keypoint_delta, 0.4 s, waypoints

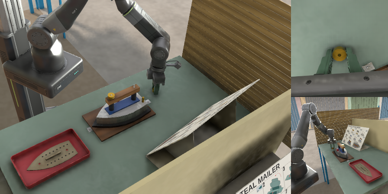R 118 1021 1098, 0 100 0, 17 0 -98, 27. Base. Camera 1036, 5 70 71, 100 -7 0

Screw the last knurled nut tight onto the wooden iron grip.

R487436484497500471501500529
